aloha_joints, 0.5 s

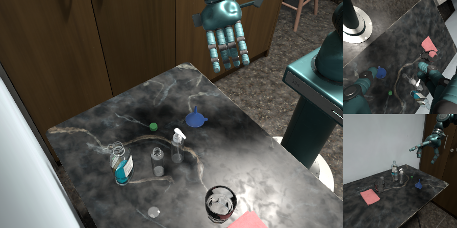R joints 34 21 106 -54 59 -40, 459 -91 285, 0 51 -86, 62 68 40, 81, tips 0 -56 144, 35 102 129, 12 44 146, -12 44 146, -35 102 129. Camera 960 374 862, -35 -53 -77, -82 57 -2
[0.599, 0.375, 1.856, -0.946, 1.024, -0.703, 0.64, 0.000, -0.056, 0.144, 0.035, 0.102, 0.129, 0.012, 0.044, 0.146, -0.012, 0.044, 0.146, -0.035, 0.102, 0.129]

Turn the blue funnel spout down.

[0.855, 0.589, 1.965, -1.168, 0.765, -0.397, 0.43, 0.000, -0.038, 0.145, 0.035, 0.102, 0.129, 0.012, 0.033, 0.147, -0.012, 0.033, 0.147, -0.035, 0.102, 0.129]
